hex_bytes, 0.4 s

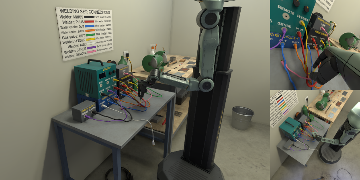R 41 572 1329, -19 98 6, -27 -11 96, 7, tips 19 37 148, 21 73 150, 8 53 89, -13 48 79. Base. Camera 1480, 0 37 93, 100 0 0

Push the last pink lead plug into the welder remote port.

94A69892145D6B1765EEA8008008007FB816809800800800800800800800800800
